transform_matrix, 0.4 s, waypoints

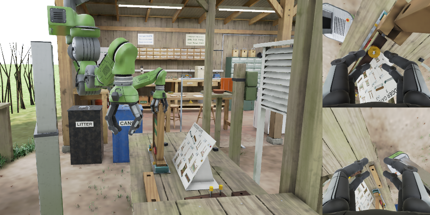R 139 -676 1137, 1 0 -100, -85 53 -1, 34, tips 19 -25 147, 18 25 147, -18 24 146, -18 -25 147. L 584 87 1026, 0 0 -100, 95 33 0, 41, tips 18 24 146, 18 -33 147, -18 -22 146, -18 23 147. Base. Camera -75 -1495 1364, 38 91 -18, 92 -39 1
right matrix: -0.532 -0.847 0.010 0.139 -0.847 0.532 0.005 -0.676 -0.009 -0.006 -1.000 1.137; gripper: 0.034; thumb: 0.019 -0.025 0.147; index: 0.018 0.025 0.147; middle: -0.018 0.024 0.146; ring: -0.018 -0.025 0.147
left matrix: -0.325 0.946 0.003 0.584 0.946 0.325 -0.002 0.087 -0.003 0.002 -1.000 1.026; gripper: 0.041; thumb: 0.018 0.024 0.146; index: 0.018 -0.033 0.147; middle: -0.018 -0.022 0.146; ring: -0.018 0.023 0.147
base: 0.000 0.000 0.000

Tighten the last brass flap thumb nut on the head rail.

right matrix: -0.532 -0.847 0.010 0.139 -0.847 0.532 0.004 -0.677 -0.009 -0.006 -1.000 1.137; middle: -0.018 0.025 0.146; ring: -0.018 -0.024 0.147
left matrix: -0.309 0.951 0.002 0.584 0.951 0.309 -0.001 0.088 -0.002 0.001 -1.000 1.026; gripper: 0.034; thumb: 0.018 0.025 0.146; index: 0.018 -0.025 0.147; middle: -0.018 -0.024 0.147; ring: -0.018 0.024 0.147
base: 0.000 0.000 -0.001
